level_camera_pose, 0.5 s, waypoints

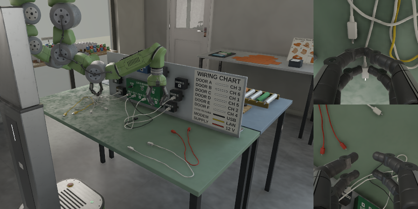R 0 479 1223, 0 100 1, -100 0 -8, 24, tips 18 -20 147, 18 20 147, -18 20 147, -18 -20 146. L -449 643 1813, 0 100 0, -92 0 -38, 0, tips 18 2 146, 18 -7 146, -18 -12 145, -18 11 145. Base. Camera 665, 0 37 93, 100 0 0
R500620556500600501400500492024t500500500i500500500m500500500r500500500 L388661703500600500408500462000t500500500i500500500m500500500r500500500 B500500500

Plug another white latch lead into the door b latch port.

Rt500499500i500501500 L392639695500600501400500490000t500467475i500545463m500543469r500458468
